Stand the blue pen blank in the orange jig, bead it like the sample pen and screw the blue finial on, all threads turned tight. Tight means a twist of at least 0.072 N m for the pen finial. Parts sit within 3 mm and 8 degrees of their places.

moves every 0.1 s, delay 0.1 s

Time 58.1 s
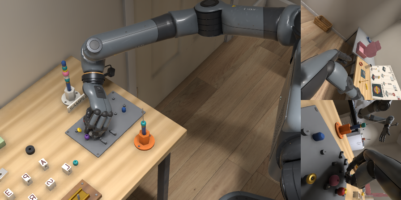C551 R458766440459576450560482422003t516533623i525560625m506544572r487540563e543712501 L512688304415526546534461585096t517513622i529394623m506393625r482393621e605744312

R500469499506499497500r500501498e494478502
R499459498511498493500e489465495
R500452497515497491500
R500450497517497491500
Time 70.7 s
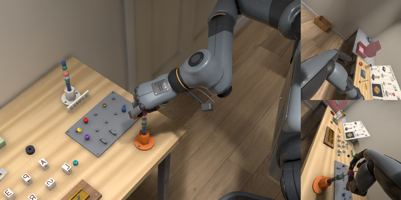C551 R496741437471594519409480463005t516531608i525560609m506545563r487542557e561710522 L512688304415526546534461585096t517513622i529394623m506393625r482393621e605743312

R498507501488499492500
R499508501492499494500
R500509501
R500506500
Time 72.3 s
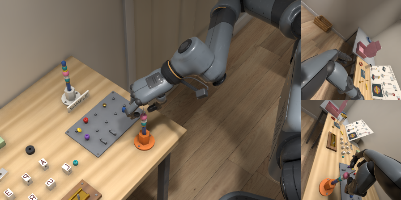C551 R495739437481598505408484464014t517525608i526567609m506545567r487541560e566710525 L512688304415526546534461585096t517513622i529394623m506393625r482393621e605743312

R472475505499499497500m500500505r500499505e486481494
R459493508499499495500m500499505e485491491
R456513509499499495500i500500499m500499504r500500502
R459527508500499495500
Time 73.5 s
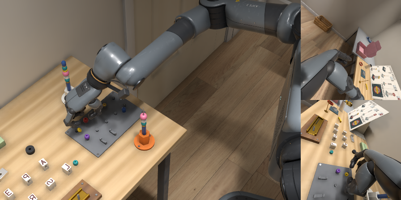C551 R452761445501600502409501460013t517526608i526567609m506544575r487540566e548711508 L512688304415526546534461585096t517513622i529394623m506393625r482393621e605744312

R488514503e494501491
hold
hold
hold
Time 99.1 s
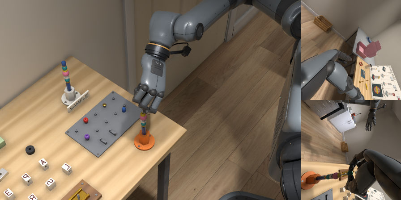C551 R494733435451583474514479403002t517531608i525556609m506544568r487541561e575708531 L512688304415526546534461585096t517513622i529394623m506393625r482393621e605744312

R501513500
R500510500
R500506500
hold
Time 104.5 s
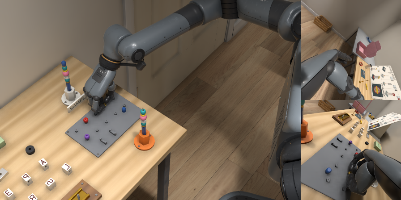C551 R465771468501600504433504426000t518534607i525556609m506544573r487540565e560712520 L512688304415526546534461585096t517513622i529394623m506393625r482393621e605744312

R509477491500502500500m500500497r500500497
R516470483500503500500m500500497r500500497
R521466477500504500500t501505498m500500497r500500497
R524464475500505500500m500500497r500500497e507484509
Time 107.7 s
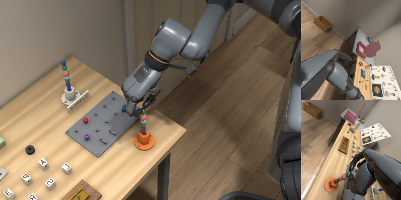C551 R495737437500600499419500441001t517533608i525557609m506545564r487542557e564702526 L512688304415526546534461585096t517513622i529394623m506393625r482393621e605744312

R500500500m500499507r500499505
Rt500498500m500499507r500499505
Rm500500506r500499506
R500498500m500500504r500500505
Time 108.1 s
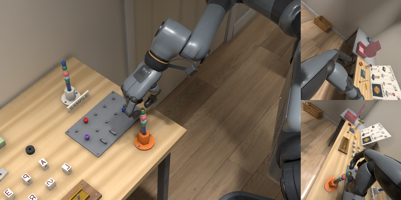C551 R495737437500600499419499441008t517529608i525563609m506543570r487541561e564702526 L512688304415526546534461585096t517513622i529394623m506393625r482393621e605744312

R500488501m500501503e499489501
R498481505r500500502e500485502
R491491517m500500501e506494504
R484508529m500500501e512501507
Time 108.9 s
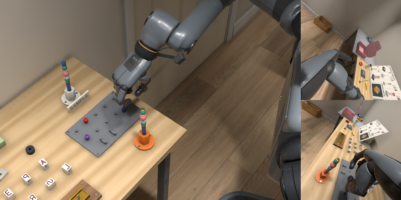C551 R487741450500600499419500441009t517529608i525564609m506544575r487540567e569701529 L512688304415526546534461585096t517513622i529394623m506393625r482393621e605744312

R488541523
R488540523
R490534520
R492526515
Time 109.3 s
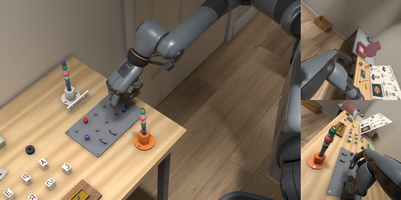C551 R482759460500600500419500441009t517529608i525564609m506544575r487540567e572707530 L512688304415526546534461585096t517513622i529394623m506393625r482393621e605744312

R495514508
hold
hold
hold
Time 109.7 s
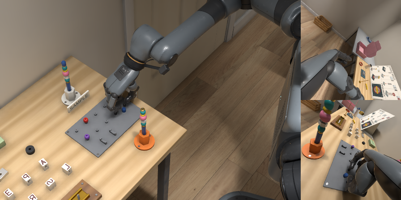C551 R480766464500600500419500441009t517529608i525564609m506544575r487540567e573710529 L512688304415526546534461585096t517513622i529394623m506393625r482393621e605744312

R501506500
R500512500
R500516500
R500514499
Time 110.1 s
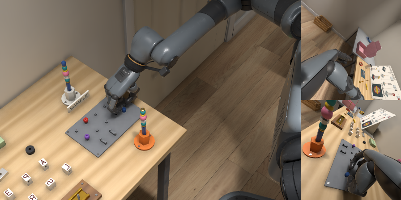C551 R480768464500600500419500441009t517529608i525564609m506544575r487540567e573711529 L512688304415526546534461585096t517513622i529394623m506393625r482393621e605744312

R501509500
hold
hold
hold
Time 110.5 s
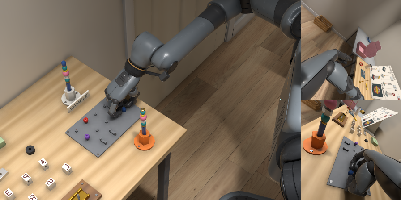C551 R480772464500600500419500441009t517529608i525564609m506544575r487540567e573713528 L512688304415526546534461585096t517513622i529394623m506393625r482393621e605744312

Rt500505500i499495500
hold
Ri499495500
Ri499495500
Rt501498499i500499499
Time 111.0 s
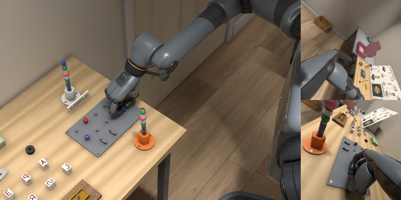C551 R480772464500600500419500441002t517533608i525559609m506544575r487540567e573713528 L512688304415526546534461585096t517513622i529394623m506393625r482393621e605744312

Rt501501498i500498498m500500498r500500498
Rt501503498i500498498m500500497r500500497
Rt501505499i500496499m500500497r500500497
R500496500t500504499m500500497r500500497
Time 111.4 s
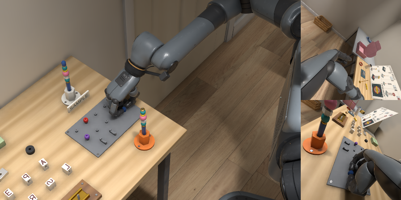C551 R480772464500600500419500441002t517532607i525558608m506544574r487540566e573713528 L512688304415526546534461585096t517513622i529394623m506393625r482393621e605744312

R500489500m500500497r500500497
R500478499500496500500t501504499i500495498m500500497r500500497e498486503
R500467499500491500500t501504499m500500497r500500497e496477504
R500457499500486500500t501505499m500500497r500500497e495476503
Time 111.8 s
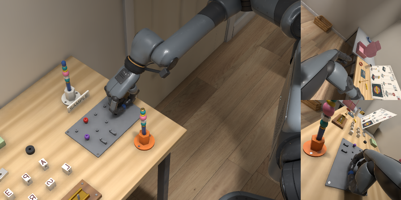C551 R480768464500600500420500440001t517533607i525557609m506544569r487540561e573711529 L512688304415526546534461585096t517513622i529394623m506393625r482393621e605744312

R500452499500483500500i500495497m500500497e493476501
R500451497500482500500t501506498m500500497r500501498
R501451496500482500500i499494497m500500497
R504456493500482499500m500501498r500501499
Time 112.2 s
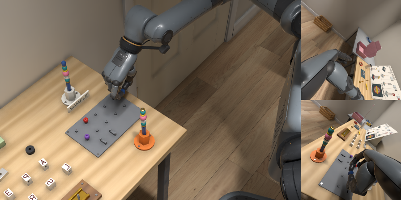C551 R480748463499600500436499423000t516533607i525557609m506544566r487540558e570701530 L512688304415526546534461585096t517513622i529394623m506393625r482393621e605744312

R507463487500481499500r500501499
R510472479500481499500
R514481471500482499500
R518489465500482499500
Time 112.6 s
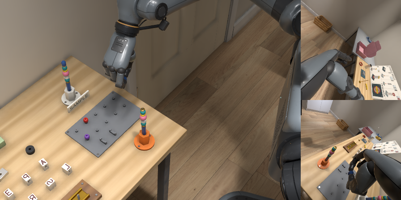C551 R482734459499600500456499410001t516534607i525557609m506545564r487542557e565696527 L512688304415526546534461585096t517513622i529394623m506393625r482393621e605744312

R522495459500482500500
R522499460500483500500
R518500467500486500500e487500490
R512500478499491499500
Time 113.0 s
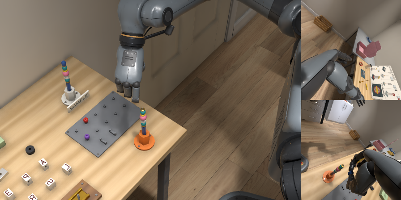C551 R491729442499600500485500401001t516534607i525557609m506545564r487542557e559697523 L512688304415526546534461585096t517513622i529394623m506393625r482393621e605744312

R505500490
hold
R500500501
hold
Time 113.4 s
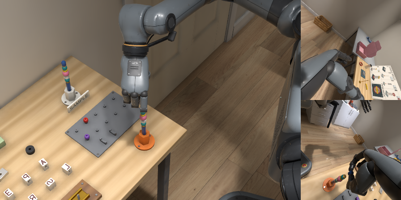C551 R494729436500600499493499400001t516534607i525557609m506545564r487542557e556696521 L512688304415526546534461585096t517513622i529394623m506393625r482393621e605744312

hold
R501504500
R501508500
R501510500
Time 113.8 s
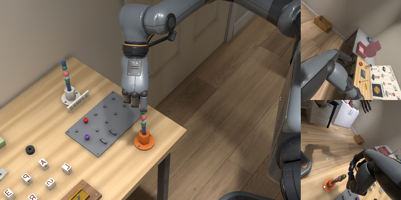C551 R494730436500600499492499400001t516534607i525557609m506545564r487542557e556697521 L512688304415526546534461585096t517513622i529394623m506393625r482393621e605744312

R501509500
R501508500
R501507500
R502505499
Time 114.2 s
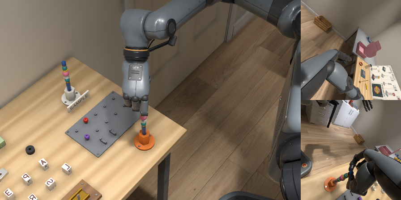C551 R495733436500600499492499400001t516534607i525557609m506545564r487542557e557699521 L512688304415526546534461585096t517513622i529394623m506393625r482393621e605744312

R502504499
Rt502504498r500501500
R501502500
Rt502506498
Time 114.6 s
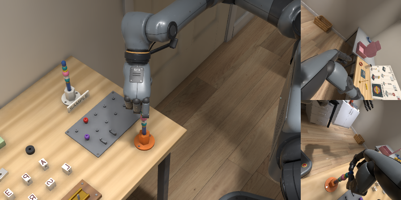C551 R495735435500600499492499400001t516533607i525556609m506545564r486542557e557699521 L512688304415526546534461585096t517513622i529394623m506393625r482393621e605744312

hold
R499501501500503500500t502507498i499494497
R499501501501519500500i499493496
R499501502501537500500t502507497
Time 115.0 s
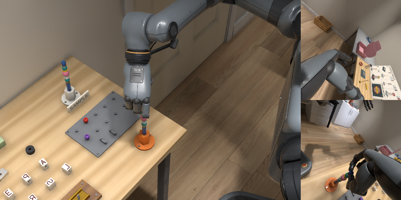C551 R495735435500600499491499400001t516533607i525556609m506545564r486543557e558699522 L512688304415526546534461585096t517513622i529394623m506393625r482393621e605744312

R500501502500545500500
R500501502500547501500
R500501502500547501500
R500501502500547501500
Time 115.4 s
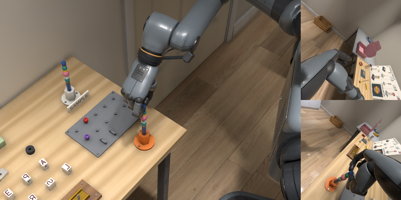C551 R495735436500600500437500423001t516533607i525556609m506545564r486543557e564696526 L512688304415526546534461585096t517513622i529394623m506393625r482393621e605744312

R500501502500547500500
R501501502500547500500
R501501501500547500500
R502501501501547501500e470500474
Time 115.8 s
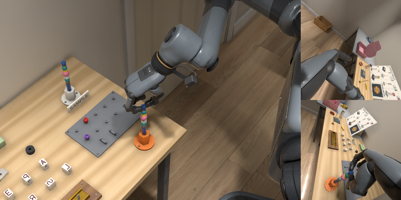C551 R495735437501600500402501480001t516533607i525556609m506545564r486543557e560698524 L512688304415526546534461585096t517513622i529394623m506393625r482393621e605744312

R502501501501547500500
R502501500501547500500e469488468
R502501499501547499500e470470466
R502501499501547499500e475459466 Le500500502
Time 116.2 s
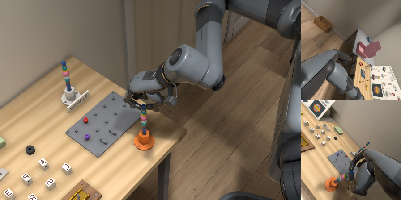C551 R496736437501600499412501547001t516533607i525556608m506545564r486543557e548697512 L512688304415526546534461585096t517513622i529394623m506393625r482393621e605744312

R502501499501547500500e479459464
R502500500501548500500e484461464
R502500499500547499500e488464464
R501500498500544499500e493467469
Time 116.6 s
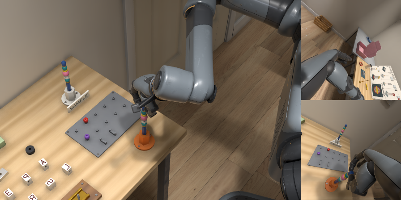C551 R497736437501600499463501593001t516533607i525556608m506545564r486543557e539680498 L512688304415526546534461585096t517513622i529394623m506393625r482393621e605744312

R501500499500528499500e496480479
hold
Rt503506498i500494497
Ri500495497
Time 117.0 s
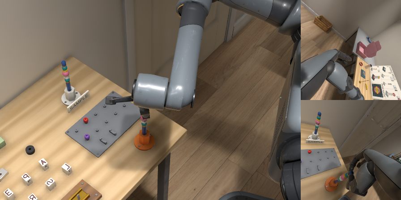C551 R497736436501600499504501600001t516533607i525556609m506545564r486543557e537671489 L512689304415526546534461585096t517513622i529394623m506393625r482393621e605744312

Rt502503499i500497498
Rt501502500i500498499
R500500500t500501500i500499500e501495499
R500499500t500499500i500500501e502491498
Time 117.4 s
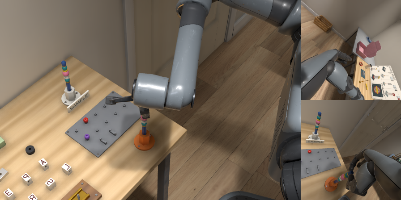C551 R497736436501600499504501600002t517533607i525557609m506545564r486543557e537671489 L512688304415526546534461585096t517513622i529394623m506393625r482393621e605744312

Rt500499500i500501500
R500500500500497500500t500498500i500502500e502494500
R499500501500479500500t500498499i500503499e509476502
R499500502500460500500t500495501i500504500e518462508
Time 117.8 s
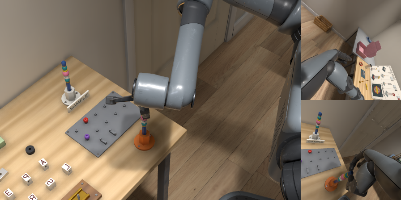C551 R497735436502600499502501600004t516531607i525558609m506545564r486543557e537668489 L512688304415526546534461585096t517513622i529394623m506393625r482393621e605744312

R500499502500451501500t500497500i500505500m500499503r500499502e521471520
R499500502500449501500t500499500m500499507r500498506
R498500502499449500500t501501500m500498507r500497507
R498500501499449500500m500500506r500499506
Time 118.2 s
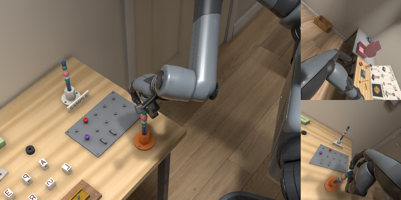C551 R497735437501600500441501580010t516527607i525563609m506544567r487542559e545658496 L512688304415526546534460585096t517513622i529394623m506393625r482393621e605744312

R498500500500449500500m500500505r500500504
R499500499500449501500
R499500500499448501500r500500502
R498500500499449500500e530508529
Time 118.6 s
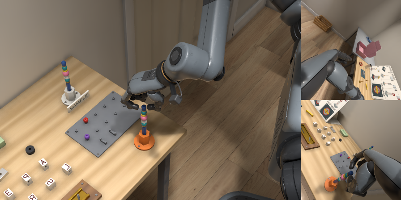C551 R496736437501600501402501518009t517528608i525564609m506543574r487541566e556661513 L512688304415526546534461585096t517513622i529394623m506393625r482393621e605744312

R498500500499452500500
R498499499499454500500
R498499499499458500500e509494503
R498499499499462500500
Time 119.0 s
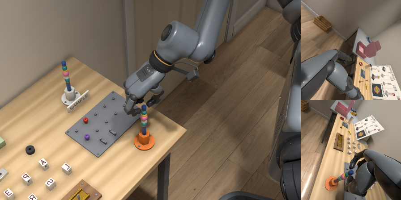C551 R496736437501600501414501448009t517528608i525564609m506543575r487540567e566663521 L512688304415526546534461585096t517513622i529394623m506393625r482393621e605744312

R498499500499465500500e495506500
R498500499499463500500e488529505
R499500498500459500500e481542503
R500500498500456500500
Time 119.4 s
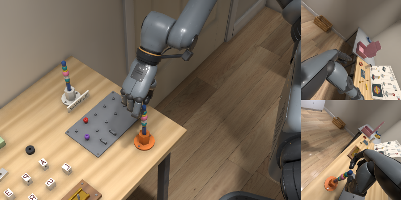C551 R495735436500600500447500415009t517528608i525564609m506543575r487540567e564666522 L512688304415526546534460585096t517513622i529394623m506393625r482393621e605744312

R501499498500452500500
R501500498500449500500e468523477
R501500498500449499500
R501500498501449499500e466513464
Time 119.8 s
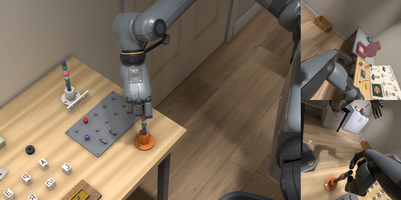C551 R495735435499600499521499402009t517528608i525564609m506543575r487540567e553680517 L512688304415526546534461585096t517513622i529394623m506393625r482393621e605744312

R502500499501448500500
R502500499501458500500
R501500500501478500500e487500481
R500500501
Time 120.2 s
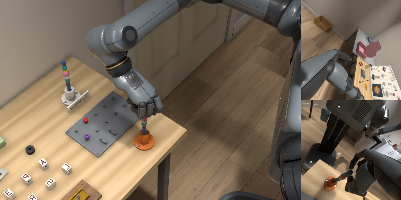C551 R496735435499600497576499435009t517528608i525564609m506543575r487540567e541685503 L512688304415526546534461585096t517513622i529394623m506393625r482393621e605744312

hold
hold
hold
R500500500501502500500t500502500i500498500
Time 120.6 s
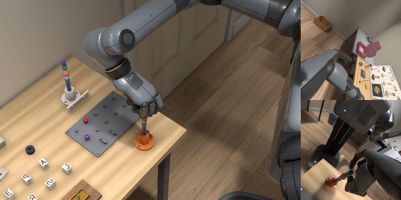C551 R496735435500600498583499444009t517528608i525564609m506543575r487540567e540684502 L512688304415526546534461585096t517513622i529394623m506393625r482393621e605744312

R501500500501503500500t500505500i500495500
R501500501500503500500
Ri500495500
Rt500502500i500495500
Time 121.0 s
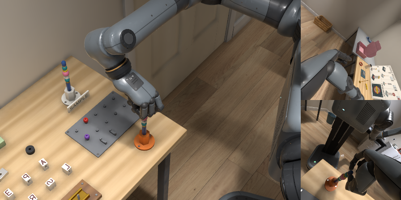C551 R496735435500600499581500441004t517531608i525561609m506543575r487540567e541684503 L512688304415526546534461585096t517513622i529394623m506393625r482393621e605744312

R500500499500503500500t500498499i500499499
R500500499500519500500t501502498i500497498m500500499r500500498
R499501501500536500500t501505497i500495497m500500497r500500497e518496526
R498500502500546500500t501507497r500500497
